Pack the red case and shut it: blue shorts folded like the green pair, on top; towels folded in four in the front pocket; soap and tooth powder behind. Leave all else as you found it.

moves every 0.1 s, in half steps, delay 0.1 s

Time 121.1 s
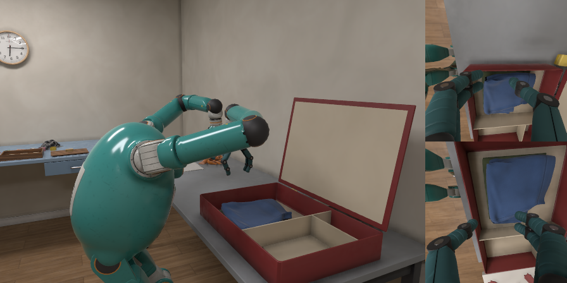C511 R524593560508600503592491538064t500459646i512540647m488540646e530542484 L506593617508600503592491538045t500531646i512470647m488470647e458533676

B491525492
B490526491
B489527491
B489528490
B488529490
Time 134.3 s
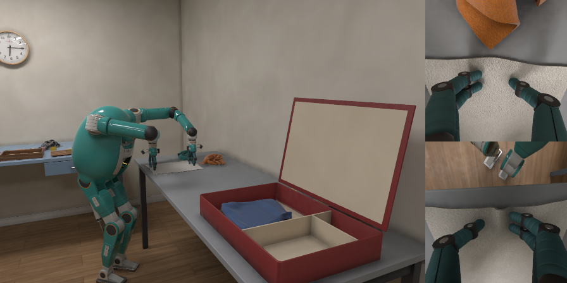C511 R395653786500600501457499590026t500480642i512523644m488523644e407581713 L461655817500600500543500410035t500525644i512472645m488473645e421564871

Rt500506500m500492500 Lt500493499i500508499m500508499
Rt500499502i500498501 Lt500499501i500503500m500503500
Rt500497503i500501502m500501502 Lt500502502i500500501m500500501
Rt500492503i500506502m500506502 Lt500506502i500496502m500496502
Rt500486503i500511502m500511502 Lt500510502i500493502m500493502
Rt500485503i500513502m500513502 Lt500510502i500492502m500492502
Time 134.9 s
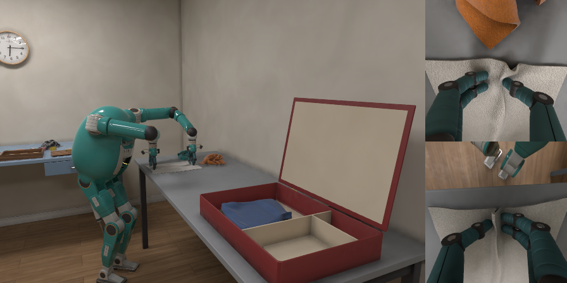C511 R396653786500600501457500590017t500483643i512517644m488517645e407581713 L462655817500600500543500410026t500521644i512478645m488478645e421564871

Rt500487502i500512502m500512502 Lt500509502i500492502m500492502
Rt500489502i500510502m500510502 Lt500506501i500493501m500493501
Rt500491502i500508502m500508502 Lt500505501i500494501m500494501
Rm500507501 Li500494501
Rt500503500i500498500m500498500 Lt500497500i500502500m500502500
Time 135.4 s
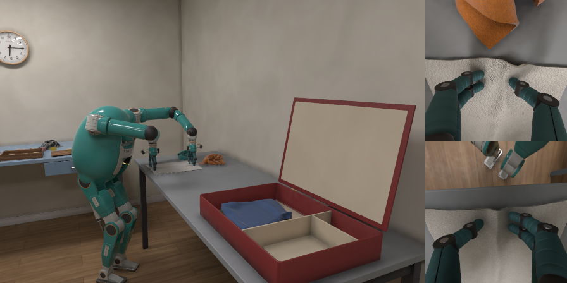C511 R395653786500600501457500590045t500468646i512530646m488530647e407580713 L462654817500600500543500410044t500532646i512471646m488471647e421564871

Rt500516496i500489498m500488498 Lt500486497i500510498m500511498
Rt500526492i500481495m500480495 Lt500477492i500518495m500518495
Rt500526490i500479494m500479494 Lt500476491i500519495m500520494
Rt500513496i500487497m500487497 Lt500487496i500512498m500512497
Rt500501502i500496501m500496501 Lt500500502i500503501m500503501
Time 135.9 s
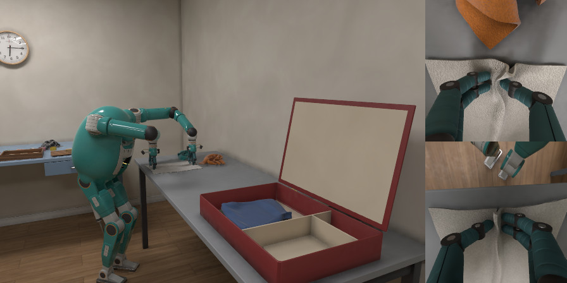C511 R396654786500600500457500590003t500492638i512513642m488512642e407581713 L461655817500600500543500410005t500510639i512487642m488488642e421565871

Rt500498503i500499502m500499502 Lt500502503i500500502m500500502
Rt500495503i500502502m500502502 Lt500505503i500497502m500497502
Rt500489503i500508502m500509502 Lt500510503i500492502m500492502
Rt500485504i500512503m500513503 Lt500513503i500488502m500488502
Rt500487503i500513502m500513502 Lt500512503i500488502m500489502
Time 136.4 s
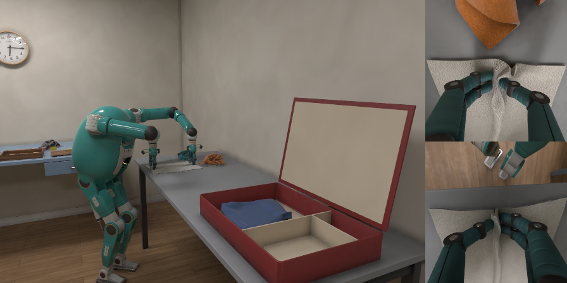C511 R396653786500600500457500590013t500484643i512515644m488515645e407581713 L462655817500600500543500410016t500517643i512484645m488484645e421564871

Rt500489502i500512502m500512502 Lt500509502i500490502m500490502
Rt500492502i500510502m500509502 Lt500507502i500492502m500493502
Rt500493502m500507502 Lm500494501
Rt500499501i500501501m500501501 Lt500502501i500497501m500497501
Rt500509498i500493499m500493499 Lt500490498i500506499m500506499
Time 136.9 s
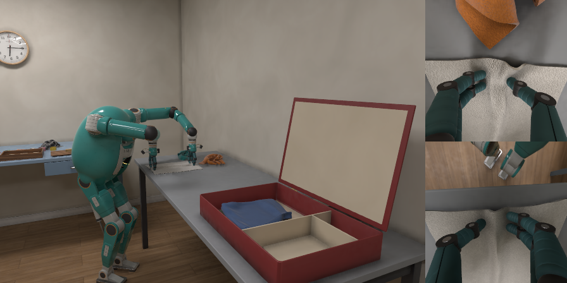C511 R395653786500600501457500590036t500473646i512526646m488526647e407580713 L462654817500600500543500410037t500528646i512474647m488474647e421564871

Rt500520493i500485496m500485496 Lt500481493i500514496m500515496
Rt500527489i500479493m500479493 Lt500474489i500521493m500521493
Rt500517494i500486496m500486496 Lt500483494i500515496m500515496
Rt500503500i500495500m500495500 Lt500497500i500505500m500505500
Rt500500502i500497501m500498501 Lt500500502i500502501m500502501
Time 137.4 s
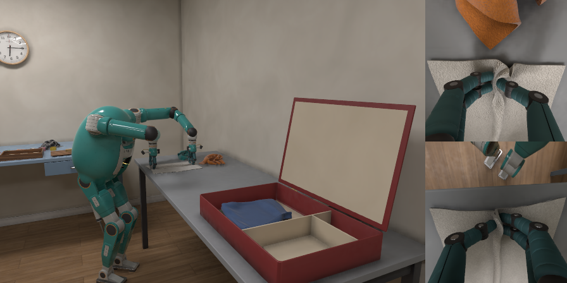C511 R396653786500600500457500590002t500492640i512512643m488511644e407581713 L461655817500600500543500410005t500509641i512488643m488488644e421565871

Rt500497503i500500501m500500501 Lt500502502i500499501m500500501
Rt500492504i500505502m500506502 Lt500507503i500495502m500495502
Rt500488504i500509502m500509502 Lt500511503i500492502m500492502
Rt500488503i500509502m500510502 Lt500511503i500492502m500492502
Rt500490502i500509502m500509502 Lt500509502i500492502m500492502
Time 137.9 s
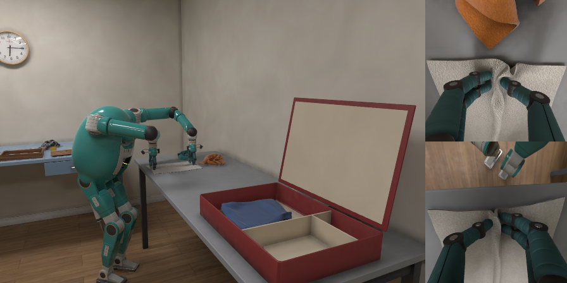C511 R396653786500600500457500590017t500483644i512517645m488517645e407580713 L462655817500600500543500410019t500519644i512483645m488483646e421564871

Rt500491502i500507502m500508502 Lt500506502i500493502
Ri500506502 Lt500505501m500495501
Rt500499501i500501501m500501501 Lt500500501i500500501m500499501
Rt500509498i500494499m500494499 Lt500492498i500506499m500506499
Rt500519493i500486496m500486496 Lt500482493i500513496m500514496
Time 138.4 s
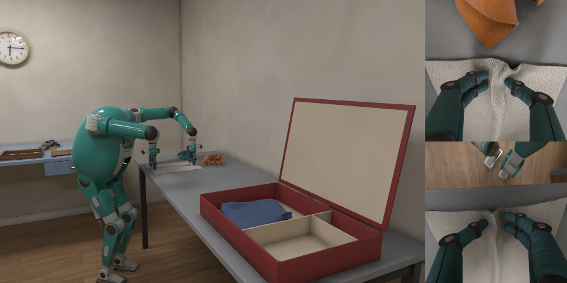C511 R395653786500600501457500590023t500479645i512520646m488520646e407580713 L462654817500600500543500410024t500521645i512480646m488480646e421564871

Rt500526487i500480492m500480492 Lt500475489i500519493m500519493
Rt500517492i500486495m500486495 Lt500485494i500513496m500513496
Rt500506498i500494499m500494499 Lt500495499i500505499m500505499
Rt500505500i500496500m500496500 Lt500497500i500503500m500504500
Rt500504500 Lt500498500i500502500m500503500
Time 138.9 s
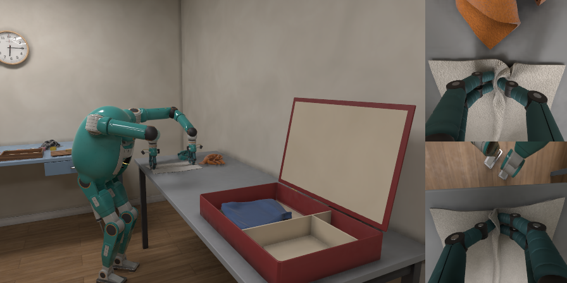C511 R396653786500600500457500590003t500491642i512511644m488511644e407581713 L461655817500600500543500410005t500511643i512489645m488489645e421565871

Rt500510496i500492497m500492497 Lt500494498i500505499m500506498
Rt500509497i500492498m500492498
Rt500515493i500487495m500487495 Lt500487494i500510496m500511495
Rt500516492i500486495m500486495 Lt500483492i500514494m500515494
Rt500519490i500484493m500484493 Lt500481490i500516493m500517493
Ri500483493m500483493 Lt500481490i500517493
Rt500520489 Lt500480489m500518492
Rm500483492
Ri500483492 Li500517492
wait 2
R501490498 L500490500
R503478499 L500476500
R502470501m500482492 L501468498
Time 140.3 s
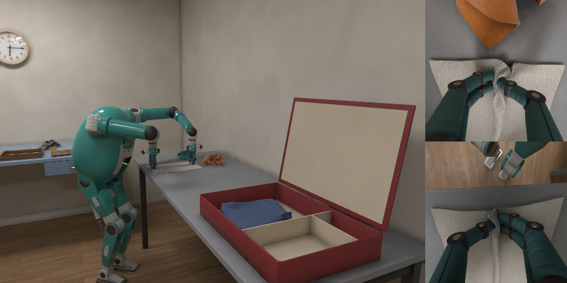C511 R396652786500600500457500590001t500492643i512509645m488510645e407579712 L461653817500600500543500410002t500509643i512490645m488490645e421563872

R500468500 L498468499
R500468500e504474500 L498468499
R502466501 L499468502
R499458502502500501500 L497460501502500501500
R498450503503500502500 L499448502503500502500
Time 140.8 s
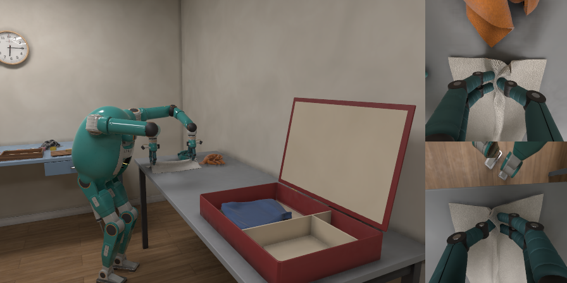C511 R396643786500600501457500590001t500491643i512509645m488510645e408573712 L461644817500600500543500410002t500509643i512490645m488490645e419559874

R497446505503500502500 L498446503
R499446506503500502500 L497446505503500502500
R499446506503500502500 L495446504505500503500
R500446504503500502500 L496446502504500505500e499472495
R498446503505500503500 L496446502505502503500
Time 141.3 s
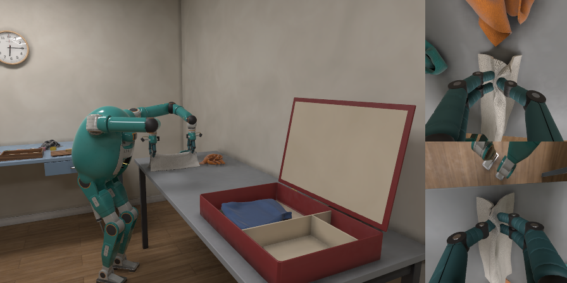C511 R395628787499600504457496590001t500492643i512509645m488510645e408566711 L461630818498600504543504410002t500509643i512490645m488490645e418553874

R498450503 L497450505
R498470503502500501500 L498468503502500501500
R501490503 L499490502
hold
hold
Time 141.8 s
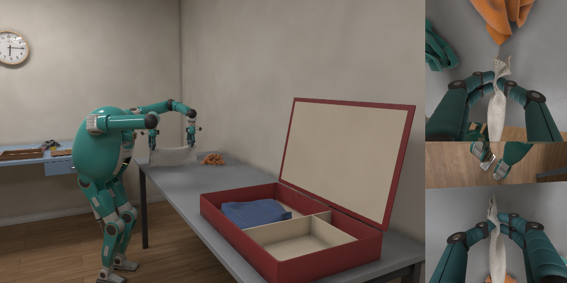C511 R395620788497600506457493590001t500492643i512509645m488510645e408563710 L460621819497600506542507410002t500509643i512490645m488490645e417550874

hold
hold
hold
hold
hold
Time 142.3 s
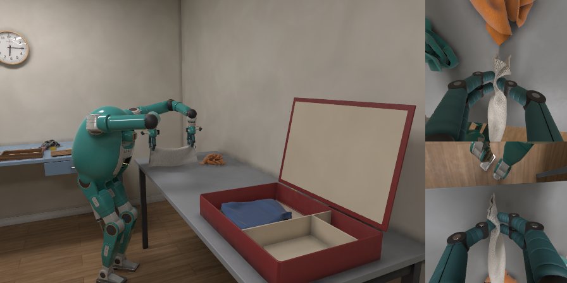C511 R395620788497600506457493590001t500492643i512509645m488510645e408563710 L460621819497600506542507410002t500509643i512490645m488490645e417550874

hold
hold
hold
hold
hold
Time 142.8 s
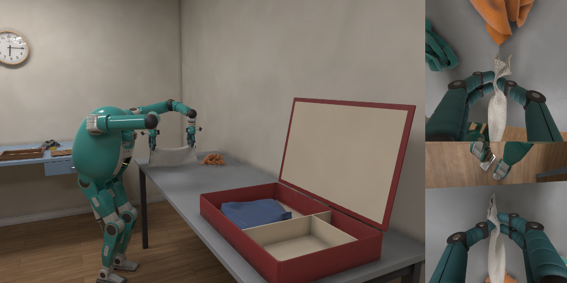C511 R395620788497600506457493590001t500492643i512509645m488510645e408563710 L460621819497600506542507410002t500509643i512490645m488490645e417550874

hold
hold
hold
hold
hold
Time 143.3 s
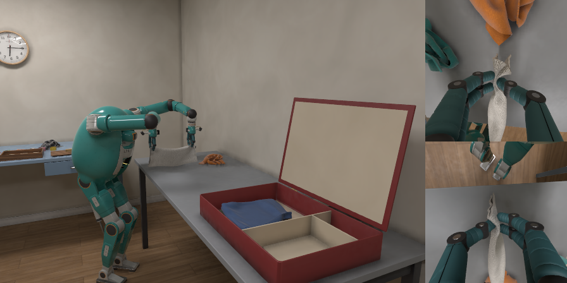C511 R395620788497600506457493590001t500492643i512509645m488510645e408563710 L460621819497600506542507410002t500509643i512490645m488490645e417550874

hold
hold
hold
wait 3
R501502498502500501500 L501502498502500501500
R502512492505500503500 L504512493506500501500
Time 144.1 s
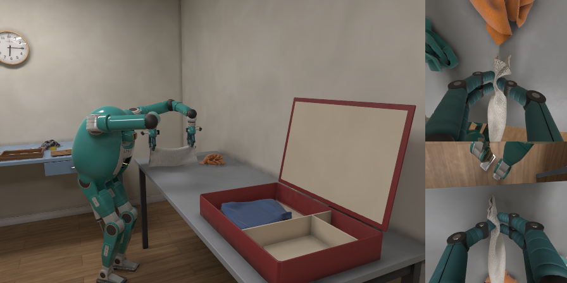C511 R395620788497600507457493590001t500492643i512509645m488510645e408563710 L460621819497600506542507410002t500509643i512490645m488490645e417550874

R506522485510500506500 L506522485513500501500
R510528483512500507500 L508528482515500502500
R508528482513500505500 L509528480515500502500
R509522475511500504500 L511522476513500501500
R516514468509500505500 L513512469512500500500t500480489
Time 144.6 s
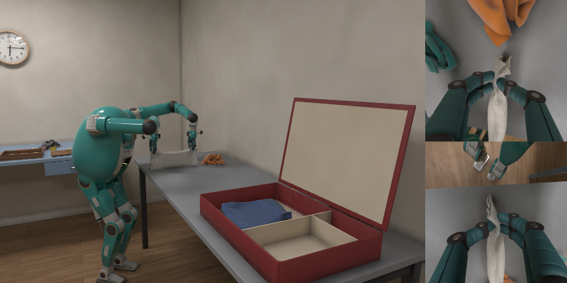C511 R397626784492598517458481589001t500492643i512509645m488510646e407571698 L462628814496598519542519411002t500509643i512490645m488490645e424553864

R518510464509500505500 L516508463510500499500
R516510463507500504500 L516508463509500501500
R516510463507500504500 L518508464509500501500
R517510466507500504500 L518510464509500501500
R517516466507500504500 L516518463509500501500
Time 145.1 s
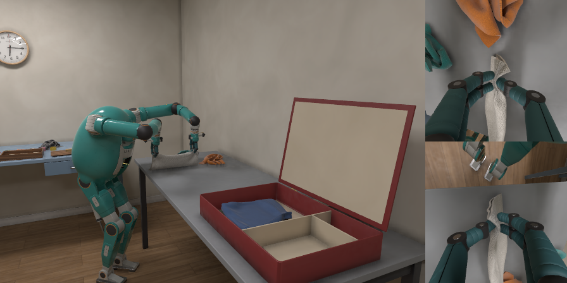C511 R402629774488596524459473587001t500492643i512509645m488511646e403576685 L467630805496596527542526413002t500509643i512490645m488490646e431556850

R515522465507500504500e482514455 L515522465509500501500
R516526463506500501500 L517526466507500500500
R516526463506500501500 L517526466507502500500m500519491
R517526466505500503500 L515526465506502501500
R518526464505502503500 L516524463505500499500
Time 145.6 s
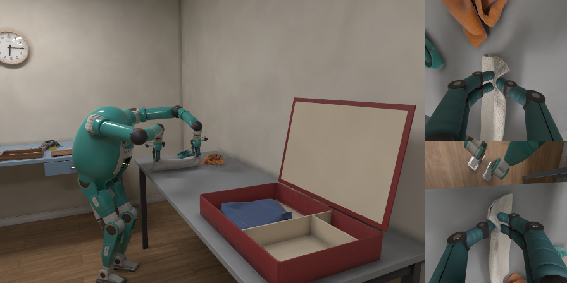C511 R406635765486594530459467585001t500492643i512509645m488511646e398580674 L471637795495594534541533415002t500509643i512490645m488489646e435561836

R516530463503500502500 L518530464505500499500
R516534463503500502500 L518534464505500499500
R516538463503500502500 L516536463505500499500i500518491
R516538463503500502500 L516536463505500499500
R516530468503500502500 L514530467505500499500
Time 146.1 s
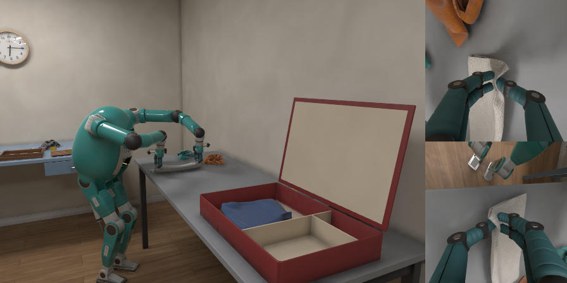C511 R411644755484593534460463584001t500492643i512510645m488511646e392586666 L476646785496592539542537417002t500508643i512490645m488489646e435569820

R514522471503500502500 L514522471504500500500
R513520473504500500500 L513520473504500500500
R511518476504500500500 L512520475503500502500
R506512485 L508512486
Rt500520489 L503504495
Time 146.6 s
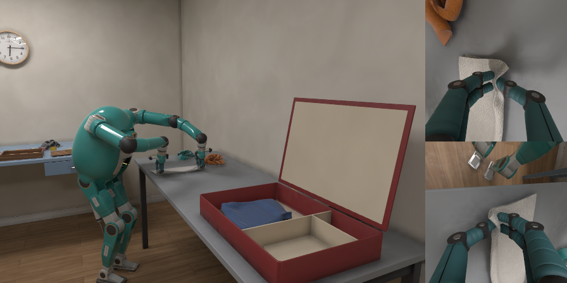C511 R414649748483591537461459583001t500492643i512510645m488511646e387589661 L479651779495590542542541419002t500508642i512490645m488489646e433575806

hold
hold
R501500498497500501500t500518491i500484493m500483492 L501500498498500499500t500482491i500517493m500518492
R502498497496500500500t500515492i500486494m500485493 L502498497495500497500t500484492i500515493m500516493
R502498497495500497500t500510495i500490496m500489495 L502498497495502497500t500489495i500511495m500511495
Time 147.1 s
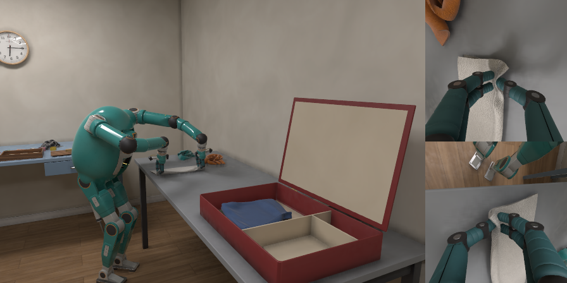C511 R414649748483592535461461583001t500492643i512510645m488511646e388588662 L479651778496591541542538418002t500509643i512489646m488489646e433575807

R502498497493500496500t500499500i500500499m500499499 L502498497495502497500t500501500i500501499m500501499
R503500495493500496500t500489503i500508501m500508501 L503500495493500496500t500511502i500492500m500493500
R503498495495500497500i500507501m500506501 L503498495493500496500t500510503i500494501
R503498495495500497500t500485502i500512501m500512501 L502498497494500499500t500515502i500488501m500488500
R503498495493500496500t500494500i500505500m500505500 L503498495494500499500t500506501i500494501m500494501
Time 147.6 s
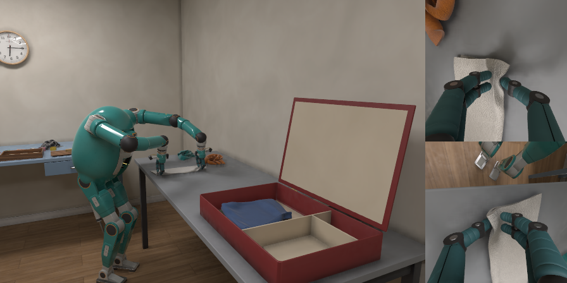C511 R415649747486594530460467585020t500480646i512518646m488518647e389586662 L480650777499594535542533415021t500520645i512482646m488482646e434573811

R500498496492500498500t500493500i500508500m500508500 L503500495492500498500t500507500i500492500m500493500
R503498495494500499500t500497500i500504500m500504500 L503498495493500496500t500503500i500496500m500496500
R504498493495500497500t500494500i500506500m500506500 L503498495495500497500t500505500i500494500m500494500
R502498492493500496500t500496500 L502496492494500499500
R502496492493500496500t500495500i500506500m500505500 L502496492492500498500t500505500i500495500m500495500
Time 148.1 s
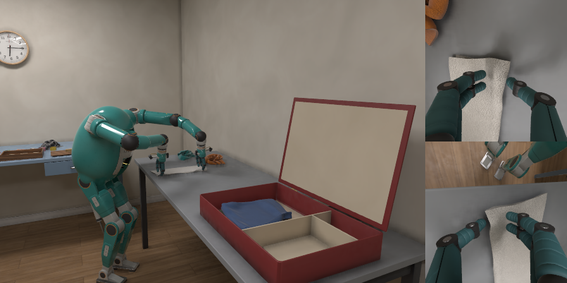C511 R415649745489596524459474587037t500472645i512526646m488527647e390584663 L480650775501596530543526414038t500528646i512473647m488473646e434573813

R503496495495500497500i500504500 L504496493492500498500
R504496493495500497500t500495500i500505500m500505500 L505498496494502499500t500505500i500495500m500495500
R504494493492500498500 L503494495494502499500
R505478496492506498500t500496500i500504500m500505500 L497476498494500499500t500503500i500497500m500497500
R505462499494510499500t500496500i500504500m500504500e509468505 L491458504493500500500t500503500i500497500m500497500
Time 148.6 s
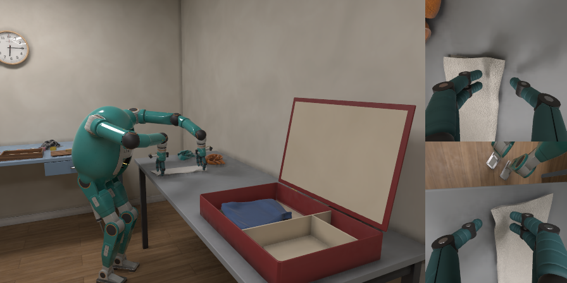C511 R416646743492598518460480589049t500466645i512533646m488533647e391582664 L481647774502597523543520412049t500534646i512467647m488468646e435571817

R507452500494512499500i500504500m500504500 L488448509493500500500t500502500
R507452500493512500500t500496500i500504500m500504500 L489448507493500500500t500502500i500498500m500498500
R507454500493512500500i500503500 L489448507493500500500
R509456501494514499500 L487450511493500500500m500499500
R510468510496520500500i500502500 L479458525496498500500
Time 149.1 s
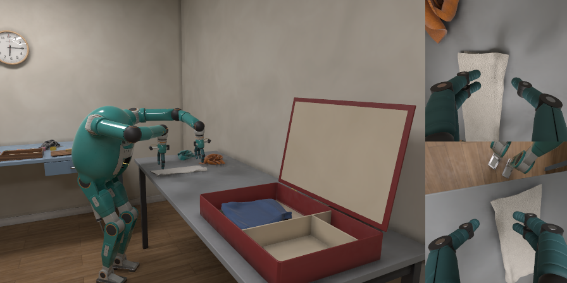C511 R418634743494599513470486594059t500461645i512537646m488537647e394573665 L478633776502599517542514411054t500536646i512465647m488465646e435562827

R514484520497528501500t500499500m500501500 L471468539497496498500
R517492523496530502500t500499500 L468474548497496498500e489470567
R516492525496532502500t500499500i500501500m500502500 L467474550497496501500
R516494525497532501500t500499500m500501500 L468474548497496501500
R517494523496532500500t500499500i500501500m500501500 L468474548498496499500
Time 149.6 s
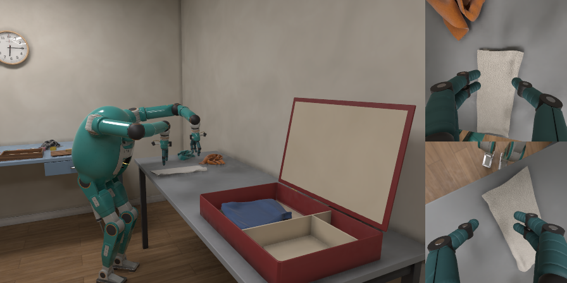C511 R422631749496599511498488599061t500460645i512539646m488539647e398571672 L469626788503599514546511412054t500536646i512465647m488465646e432555845

R517492523496530500500t500499500m500501500 L468472548498496499500
R516492525497530501500t500499500i500501500 L468472548497496501500
R516492525497532501500m500501500 L466474547496496500500
R517492523497532501500t500499500i500501500m500501500 L466474547
R516492525497530501500e512486528 L467474550498498499500
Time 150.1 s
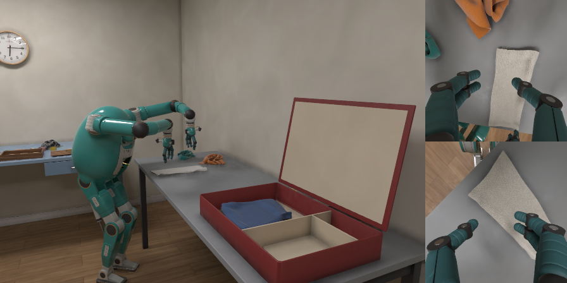C511 R427628755498600509527492596063t500459645i512539646m488540647e401570679 L461618801504599511549507413054t500536646i512465647m488465646e425550861

R517492523497532501500t500499500i500502500m500501500 L468474548498496499500
R517492523496532500500t500499500m500501500 L468474548497496498500
R515494522496532500500t500499500m500501500 L466474547497496498500
R516492525497530501500t500499500m500501500 L466474547497496501500
R516492525497530501500t500499500m500501500 L468474548497496501500
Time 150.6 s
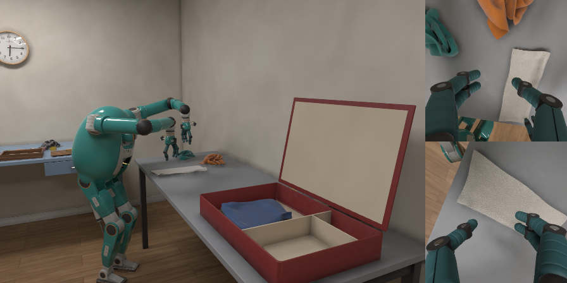C511 R431626761500600506554495584065t500458645i512541646m488540647e405567688 L452611814506600508552504415054t500536646i512465647m488465646e414546876

R517492523497532501500m500501500 L468474548498496499500
R517492523496532500500t500499500i500501500m500502500 L468472548498496499500
R516492525497530501500 L468472548498496499500
R517494523497530501500t500499500 L465474549497496498500
R517492523497532501500i500501500 L466474547
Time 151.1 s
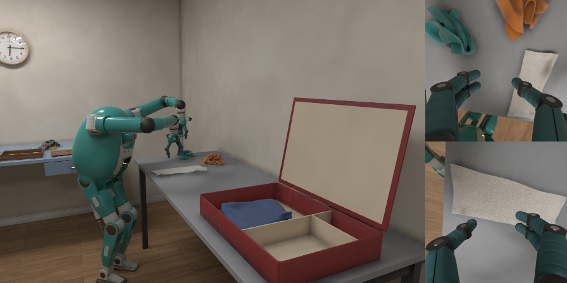C511 R436624768500600503576498565067t500457645i512542646m488542647e407566697 L443604828507600506555501417054t500536646i512465647m488465646e400543888

R516492525496532500500t500499500m500501500 L468474548497496501500
R516492525496532500500i500501500 L468474548497496501500
R515494522497528501500 L470476545497496498500
R509494512498518499500 L480484528
R502498504
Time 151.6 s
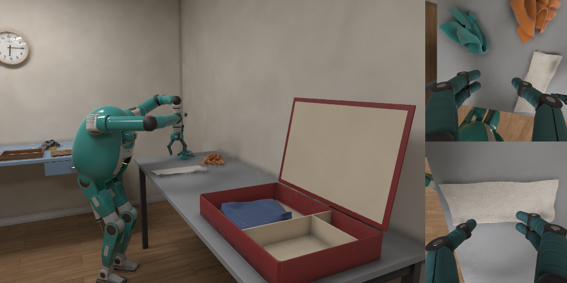C511 R440622773500600500590500543069t500456645i512542646m488543647e408565705 L435597839508600503558498418054t500536646i512465647m488465646e385542896

hold
hold
R501532503t500498500i500502500m500502500e501510503
R502562504t500496500i500504500m500504500
R504576505
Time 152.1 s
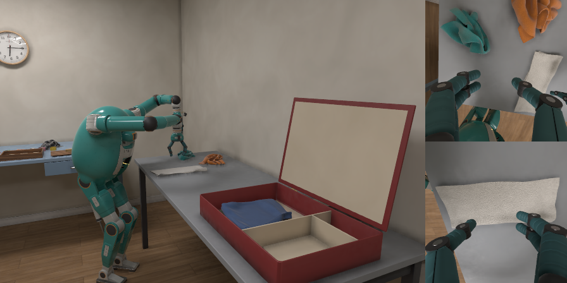C511 R440629774500600500591500542072t500455645i512544646m488544647e408567706 L435597839508600504558498418054t500536646i512465647m488465646e385542896

R504574505t500496500i500504500m500503500
R503574506m500502500
R501570505
R501550503
R502530501m500501500
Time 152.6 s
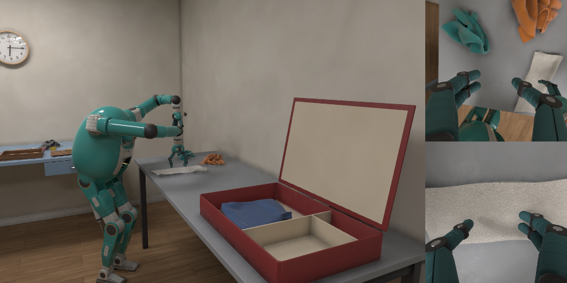C511 R441647775500600500591500542079t500451645i512547646m488547647e407578709 L436597839508600504558498418054t500536646i512465647m488465646e385542896

R500518500
R500518500
R500518500
R500516500
R500510500
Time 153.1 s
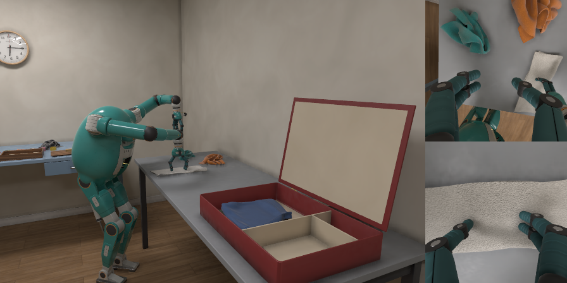C511 R441652775500600500591500543080t500451645i512548646m488548647e407581709 L435597839508600504558498418054t500536646i512465647m488465646e385542896

R498506499
hold
hold
Ri500499500
Rt500507500i500494500m500494500
Rt500515499i500489500m500489500
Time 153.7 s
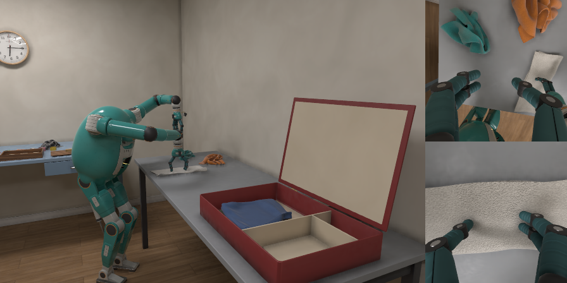C511 R441652775501600500591499542078t500452645i512547646m488547646e407581709 L435597839508600504558498418054t500536646i512465647m488465646e385542896

Rt500519498i500485499m500485499
Rt500519498i500484499m500484499
Ri500487499m500488499
Rt500506500m500492500
Rt500498501i500499501m500499501
